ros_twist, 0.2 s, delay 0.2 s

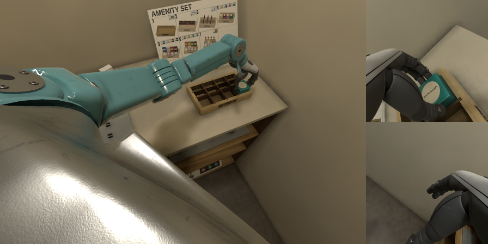R 138 -321 682, 0 0 -100, 88 -48 0, 96, tips 15 -12 123, 21 106 124, 4 106 125. L 656 170 910, 0 0 -100, -88 48 0, 48, tips 16 -14 124, 24 -77 125, 6 -77 125. Base. Head 40 58. Camera 98 44 1419, 40 34 -85, 65 -76 0

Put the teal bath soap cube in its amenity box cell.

right_twist: {linear: {x: 0.000, y: 0.000, z: 0.000}, angular: {x: 0.00, y: 0.00, z: 0.00}}
right_gripper: {position: 0.096}
right_thumb: {thumb_x: 0.000, thumb_y: 0.000, thumb_z: 0.000}
right_index: {index_x: 0.000, index_y: 0.000, index_z: 0.000}
right_middle: {middle_x: 0.000, middle_y: 0.000, middle_z: 0.000}
left_twist: {linear: {x: 0.000, y: 0.001, z: -0.018}, angular: {x: 0.00, y: 0.00, z: 0.00}}
left_gripper: {position: 0.033}
left_thumb: {thumb_x: 0.000, thumb_y: 0.000, thumb_z: 0.000}
left_index: {index_x: 0.000, index_y: 0.000, index_z: 0.000}
left_middle: {middle_x: 0.000, middle_y: 0.000, middle_z: 0.000}
cmd_vel: {linear: {x: 0.000, y: 0.000}, angular: {z: 0.00}}
head: {pan: 0.00, tilt: 0.00}
